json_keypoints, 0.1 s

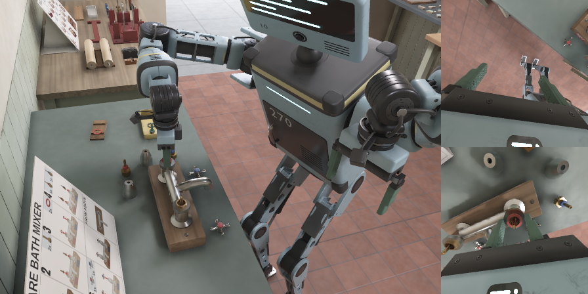R 459 -171 120, 0 0 -100, -51 -86 0, 42. L 339 351 342, 0 0 -100, 0 -100 0, 110. Base. Camera 900 587 850, -51 -60 -62, -79 62 5
{"right": {"points": [458.3, -170.7, 239.6, 474.4, -143.9, 119.6, 442.7, -197.3, 119.5]}, "left": {"points": [338.6, 351.3, 462.2, 338.6, 286.4, 342.1, 338.6, 416.4, 342.2]}, "base": [0.0, 0.0, 0.000]}

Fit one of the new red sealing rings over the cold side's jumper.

{"right": {"points": [458.3, -170.8, 239.6, 475.8, -141.8, 119.7, 441.4, -199.4, 119.5]}, "base": [0.0, -0.1, 0.000]}
